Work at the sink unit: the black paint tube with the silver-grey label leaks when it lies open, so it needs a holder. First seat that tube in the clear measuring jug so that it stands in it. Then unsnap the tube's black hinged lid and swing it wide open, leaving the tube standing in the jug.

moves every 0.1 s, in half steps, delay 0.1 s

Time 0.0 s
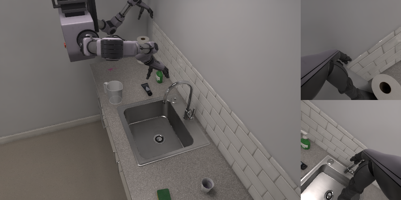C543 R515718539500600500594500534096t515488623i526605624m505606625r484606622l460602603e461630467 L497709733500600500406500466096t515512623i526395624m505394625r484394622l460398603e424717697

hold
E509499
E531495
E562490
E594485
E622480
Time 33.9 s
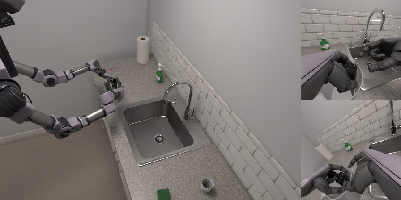C543 R447764560469546583595514528025t515519624i523575626m505543575r489540566l473537560e385743452 L443775571522580444406502466033t514477624i522431625m505427626r488457556l472460550e347727539

L502498496512498504500
L502498496512496504500
L502500496512496504500
L502502496512498504500
L502504499509500504500
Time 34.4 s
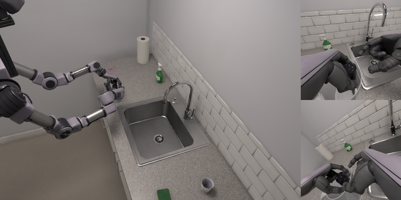C543 R447763559469546583595514528029t515516624i523577626m505543575r489540566l473537560e385743452 L443775570520586454407502463033t515477624i522431625m505427626r488457556l472460551e347729534

L502504499
L500504500503500501500
hold
L499504498t501491498i500503499m500507498
Lt501490498
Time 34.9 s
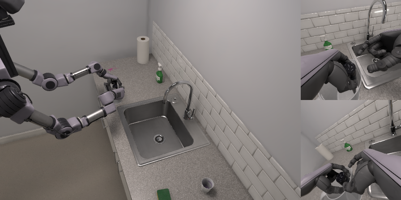C543 R447763559469546583595514528029t515516624i523577626m505543575r489540566l473537560e385743452 L443775570519589458407502463033t515477624i522431625m505427626r488457556l472460551e348729533

L498502501t501489498i500503499
L496502505
L496500509t500490498i500502500
L496500512t500493499i500501500m500506499
L496500512
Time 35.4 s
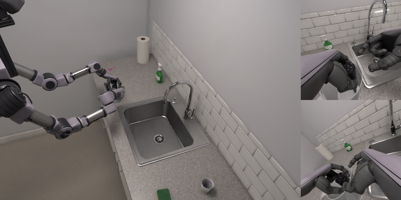C543 R447763559469546583595514528029t515516624i523577626m505543575r489540566l473537560e385743452 L443775571519589458407502463033t515477624i522431625m505428625r488457556l472460551e348729533

L498502508
L499506503
L498506501
L499506498498500501500t500491498i500502500m500506498
L500506496493500500500t500490498
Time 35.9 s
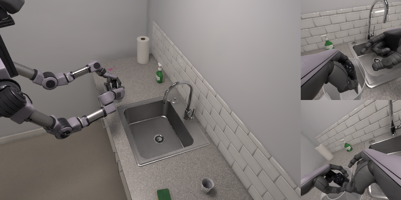C543 R447763559469546583595514528029t515516624i523577626m505543575r489540566l473537560e385743452 L442776573519589458407502463033t516478624i522431625m505428626r488457556l472460551e347728535

L501506495487502498500t500489498m500507498
L502506492484502496500
L503506489484502496500
L502508487484502496500
L502508492486500497500
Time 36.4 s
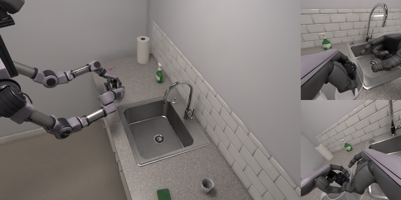C543 R447763559469546583595514528029t515516624i523577626m505543575r489540566l473537560e385743452 L443776571520583448407501464033t516477624i522432625m505428625r488457556l472460551e348727538

L500506496493500500500
hold
hold
L499498498
L499492498
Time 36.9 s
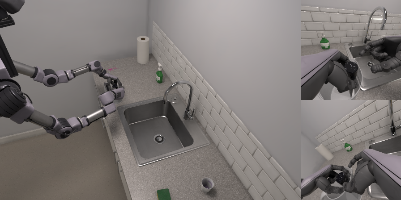C543 R447763559469546583595514528029t515516624i523577626m505543575r489540566l473537560e385743452 L443776570522580444407500464033t516477624i522432625m505428625r488457556l472460551e348726539

L498488501t499491498m500506498
L499486505t500493499i500501500m500506499
L497492511
L497496514
L498502508t501492498m500507498
